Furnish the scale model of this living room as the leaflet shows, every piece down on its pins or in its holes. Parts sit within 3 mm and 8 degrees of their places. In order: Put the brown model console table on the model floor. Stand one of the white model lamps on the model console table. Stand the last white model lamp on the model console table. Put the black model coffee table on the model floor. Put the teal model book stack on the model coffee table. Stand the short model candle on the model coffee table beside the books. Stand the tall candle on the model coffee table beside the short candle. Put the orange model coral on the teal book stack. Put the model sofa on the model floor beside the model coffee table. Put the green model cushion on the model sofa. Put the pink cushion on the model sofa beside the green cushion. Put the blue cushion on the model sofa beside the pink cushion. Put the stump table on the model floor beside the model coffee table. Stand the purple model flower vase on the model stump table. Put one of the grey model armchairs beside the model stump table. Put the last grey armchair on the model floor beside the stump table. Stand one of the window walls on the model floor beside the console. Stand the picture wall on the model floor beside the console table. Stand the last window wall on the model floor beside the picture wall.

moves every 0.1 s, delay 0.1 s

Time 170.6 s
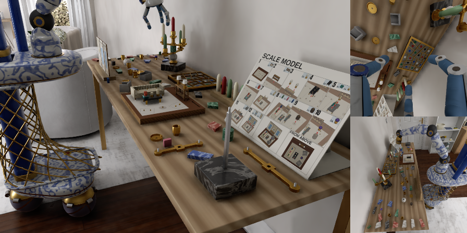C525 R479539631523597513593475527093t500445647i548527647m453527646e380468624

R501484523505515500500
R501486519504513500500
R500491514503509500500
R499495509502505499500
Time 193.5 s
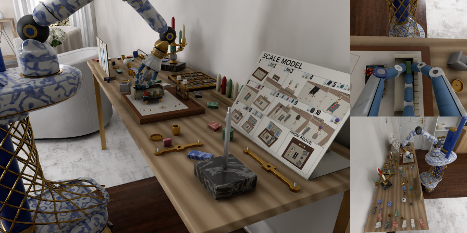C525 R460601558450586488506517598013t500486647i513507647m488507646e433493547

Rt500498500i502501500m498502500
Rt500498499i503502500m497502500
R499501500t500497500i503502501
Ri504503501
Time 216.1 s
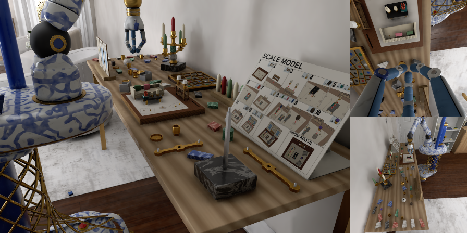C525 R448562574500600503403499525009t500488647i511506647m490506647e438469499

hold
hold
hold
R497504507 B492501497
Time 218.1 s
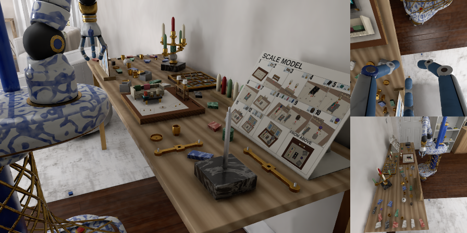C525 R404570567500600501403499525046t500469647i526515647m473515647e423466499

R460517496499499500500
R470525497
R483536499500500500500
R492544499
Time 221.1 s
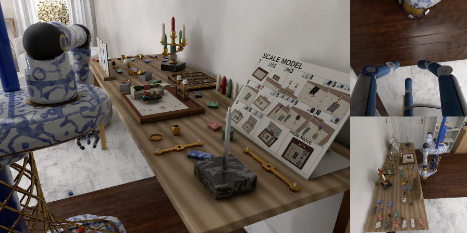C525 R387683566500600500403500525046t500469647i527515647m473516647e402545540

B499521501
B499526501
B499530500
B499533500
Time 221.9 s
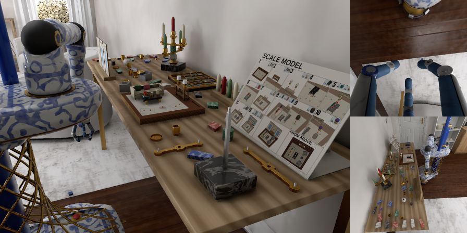C525 R374683588500600500403500525046t500469647i527515647m473516647e390545562

B499543501
B498542500
B498542500
B498540500
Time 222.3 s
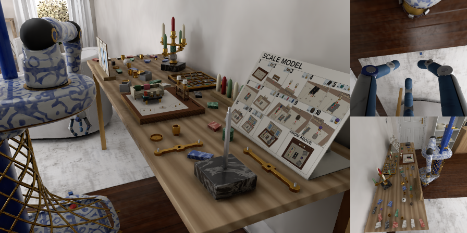C525 R365683605500600500403500524046t500469647i527515647m473516647e380545579

B499536500
B499532500
B499527500
B499523500
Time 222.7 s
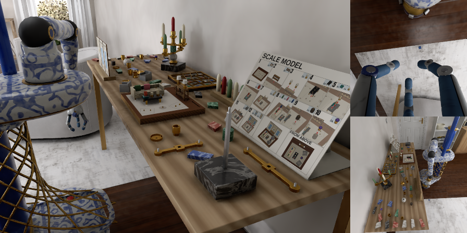C525 R357683620500600500403500524046t500469647i527515647m473516647e372545593

B499518501
B500512500
B500506500
hold
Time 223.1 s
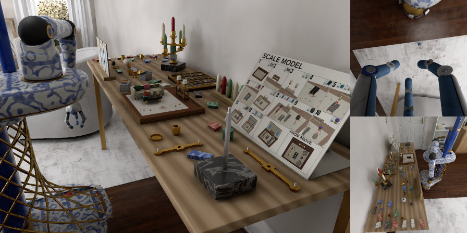C525 R352683627500600500403500524046t500469647i527515647m473516647e368545600

hold
hold
hold
hold
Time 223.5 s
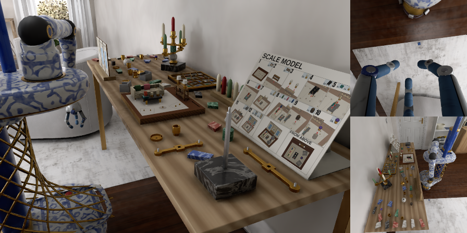C525 R352683627500600500403500524046t500469647i527515647m473516647e368545601

R500502500
R500505500e500505500
R500508500e500508500
R500510500e500510500
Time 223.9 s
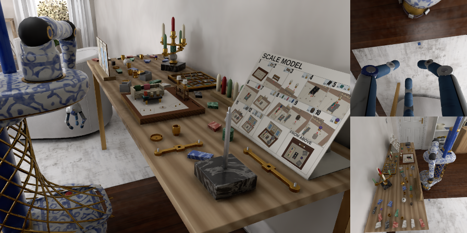C525 R352685627500600500403500524046t500469647i527515647m473516647e368546600

R500513500e500514500
R500517500e500518500
R500520500e500520500
R500523500e500523500
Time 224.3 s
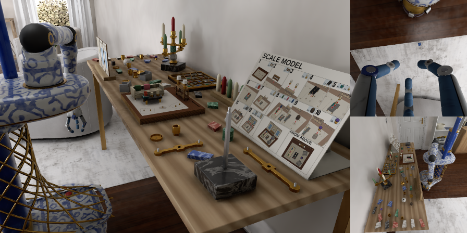C525 R352692627500600500403500524046t500469647i527515647m473516647e368552600

R500524500e500524500
R500522500e500523500
R500520500e500520500
R500520500e500520500
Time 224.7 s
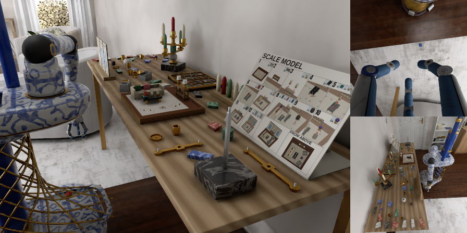C525 R352702627500600500403500524046t500469647i527515647m473516647e368563600

R500520500e500520500
R500520500e500520500
R500521500e500521500
R500522500e500522500
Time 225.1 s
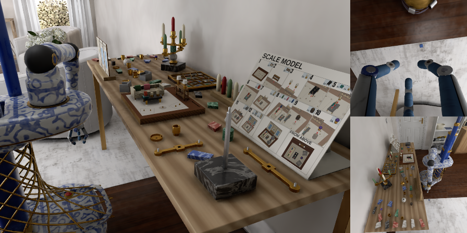C525 R352712627500600500403500524046t500469647i527515647m473516647e368572600

R500521500e500521500
R500521500e500521500
R500522500e500522500
R500522500e500522500
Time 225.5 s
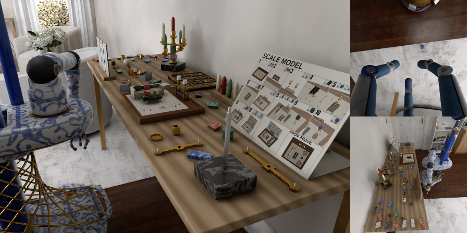C525 R352721627500600500403500524046t500469647i527515647m473516647e368582600

R500521500e500521500
R500521500e500521500
R500522500e500522500
R500522500e500523500
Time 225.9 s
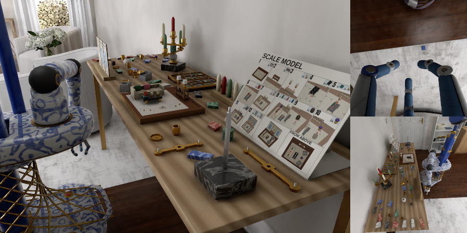C525 R352731627500600500403500524046t500469647i527515647m473516647e368592600

R500521500e500521500
R500519499e499519500
R500519499e499518500
R500518500e501518500
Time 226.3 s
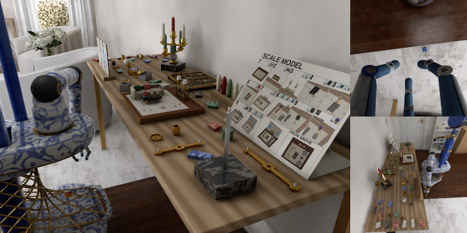C525 R352741627500600500403500524046t500469647i527515647m473516647e368601600

R500518500e500519500
R500516500e500517500
R500517500e500517500
R500518500e500518500
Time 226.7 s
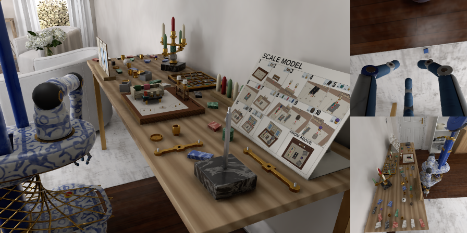C525 R352748627500600500403500524046t500469647i527515647m473516647e368609600

R500517500e500517500
R500517500e500517500
R500518500e500518500
R500519500e500520500
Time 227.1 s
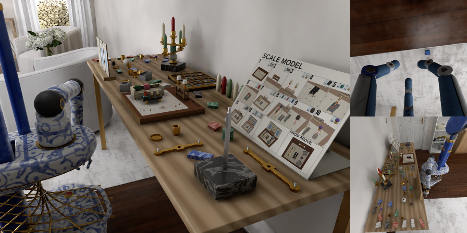C525 R352757627500600500403500524046t500469647i527515647m473516647e368617600

R500518500e500518500
R500519500e500519500
R500520500e500520500
R500519500e500519500
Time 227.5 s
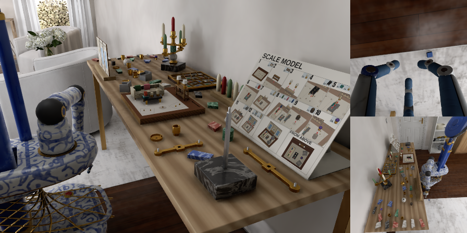C525 R352765627500600500403500524046t500469647i527515647m473516647e368626600

R500519500e500519500
R500519500e500520500
R500518500e500518500
R500517500e500517500
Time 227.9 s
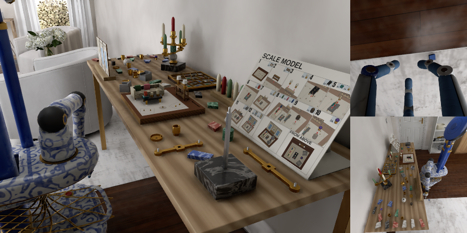C525 R352774627500600500403500524046t500469647i527515647m473516647e368635600

R500516500e500516500
R500514500e500514500
R501511500e500511501
R500508500
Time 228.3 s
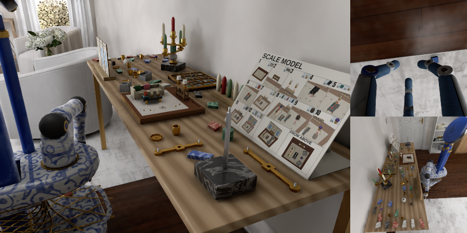C525 R352781627500600500403500524046t500469647i527515647m473516647e368642600

R500505500e500505500
hold
hold
hold
